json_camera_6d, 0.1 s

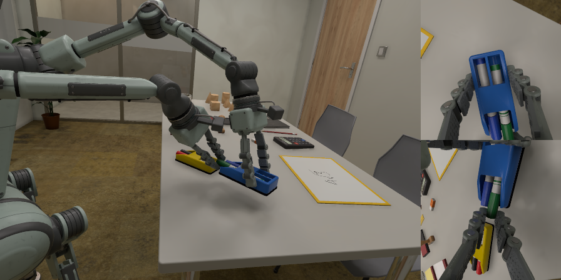R 15 50 654, 43 62 66, -57 75 -33, 16. L 114 83 600, 17 98 13, -64 21 -74, 55. Camera 352, 10 -93 -35
{"right": {"position": [0.015, 0.050, 0.654], "rotation": [0.701, 0.229, -0.676, -0.567, 0.754, -0.332], "gripper": 0.016}, "left": {"position": [0.114, 0.083, 0.600], "rotation": [0.751, -0.048, -0.658, -0.637, 0.211, -0.742], "gripper": 0.055}}

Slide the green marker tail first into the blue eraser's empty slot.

{"right": {"position": [0.015, 0.050, 0.654], "rotation": [0.702, 0.226, -0.675, -0.564, 0.756, -0.333], "gripper": 0.027}, "left": {"position": [0.114, 0.083, 0.600], "rotation": [0.752, -0.048, -0.658, -0.636, 0.211, -0.742], "gripper": 0.046}}
